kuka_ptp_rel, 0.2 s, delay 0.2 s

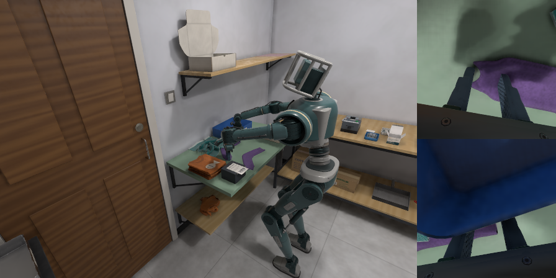R joints 76 13 -98 44 89 -72 41, 602 -147 14, 1 0 -100, -16 -99 0, 34. L joints 78 25 -102 78 82 -71 103, 510 121 14, 0 1 -100, 74 -67 0, 34. Torso joints 392. Base. Camera -264 1176 806, 60 -67 -43, -76 -65 -7

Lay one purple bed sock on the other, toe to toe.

R: PTP_REL {A1 0.06, A2 0.04, A3 -0.20, A4 0.39, A5 -0.36, A6 0.12, A7 0.49}
R: GRIP(0.0)
L: PTP_REL {A1 0.03, A2 -0.11, A3 -0.01, A4 -0.12, A5 0.11, A6 -0.25, A7 0.09}
L: GRIP(0.0)
